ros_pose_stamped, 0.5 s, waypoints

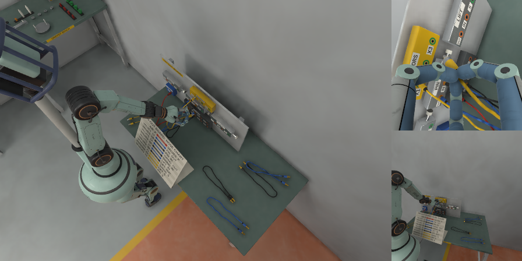R 467 -150 1095, 69 -42 -59, -58 16 -80, 2, tips 0 -6 130, 9 4 133, -10 4 133. Base. Camera 66 -661 2278, 28 32 -90, 72 -70 -2
pose: {position: {x: 0.4668, y: -0.1499, z: 1.0947}, orientation: {x: -0.500, y: 0.738, z: -0.413, w: 0.187}}
gripper: {position: 0.0018}
thumb: {thumb_x: 0.0000, thumb_y: -0.0063, thumb_z: 0.1300}
index: {index_x: 0.0090, index_y: 0.0038, index_z: 0.1330}
middle: {middle_x: -0.0098, middle_y: 0.0044, middle_z: 0.1328}
base: {forward: 0.0000, left: 0.0000, turn_left: 0.000}

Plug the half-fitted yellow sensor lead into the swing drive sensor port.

pose: {position: {x: 0.4733, y: -0.0485, z: 1.1442}, orientation: {x: -0.554, y: 0.689, z: -0.407, w: 0.231}}
gripper: {position: 0.0000}
thumb: {thumb_x: 0.0000, thumb_y: -0.0023, thumb_z: 0.1277}
index: {index_x: -0.0031, index_y: -0.0014, index_z: 0.1238}
middle: {middle_x: 0.0022, middle_y: -0.0007, middle_z: 0.1238}
base: {forward: 0.0004, left: 0.0004, turn_left: 0.000}
